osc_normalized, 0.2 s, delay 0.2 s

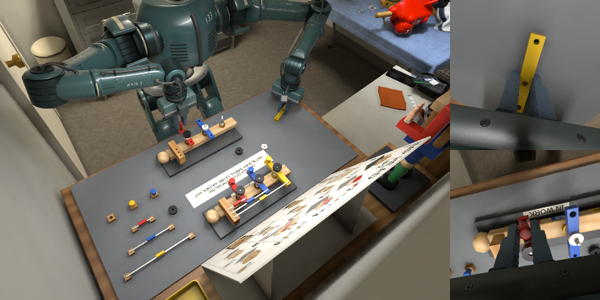R 296 -171 977, 0 0 -100, 0 100 0, 16. L 383 228 884, 0 0 -100, -93 -36 0, 15. Base. Camera 895 -431 1699, -48 36 -80, 58 82 2

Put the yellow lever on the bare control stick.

[0.000, -0.002, -0.032, 0.000, 0.000, 0.000, 1.00, 0.000, 0.000, 0.000, 0.000, 0.000, 0.000, 1.00, 0.000, 0.000, 0.000]
